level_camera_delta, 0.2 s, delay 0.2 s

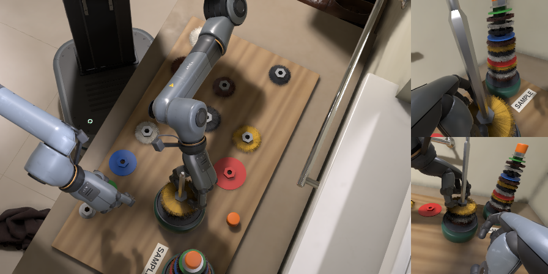R -128 1333 405, 24 91 33, 73 5 -68, 29, tips 17 15 108, 27 77 109, 6 44 75, -13 40 66. L 40 1336 394, -32 91 -25, -71 -6 70, 20, tips 18 -20 108, 26 -68 110, 6 -44 64, -14 -43 57. Base. Camera 1463, 6 92 38, 100 -7 0

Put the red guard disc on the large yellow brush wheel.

R501500500t500500500i500500500m500500499r500500500 L557497549500512500510t500506500i501491499m500500510r500503509 B500500500
